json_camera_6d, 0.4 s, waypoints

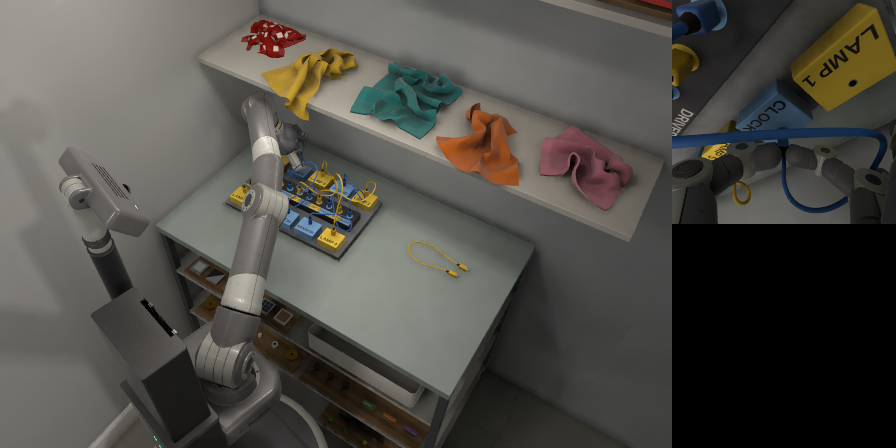R -114 -212 1963, 43 48 76, -19 -78 60, 3, tips 0 -15 158, 30 112 167, 0 12 161, -30 108 170. Base. Camera 1381, 0 -67 -74
{"arm": {"position": [-0.114, -0.212, 1.963], "rotation": [-0.882, 0.402, 0.244, -0.188, -0.777, 0.601], "gripper": 0.003, "thumb": [0.000, -0.015, 0.158], "index": [0.030, 0.112, 0.167], "middle": [0.000, 0.012, 0.161], "ring": [-0.030, 0.108, 0.170]}, "base": [0.000, 0.000, 0.000]}

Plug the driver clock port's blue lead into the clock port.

{"arm": {"position": [-0.111, -0.202, 1.977], "rotation": [-0.883, 0.402, 0.242, -0.186, -0.775, 0.604], "gripper": 0.000, "thumb": [0.000, 0.005, 0.144], "index": [0.030, 0.099, 0.174], "middle": [0.000, -0.019, 0.138], "ring": [-0.030, 0.108, 0.170]}, "base": [0.000, 0.000, 0.000]}
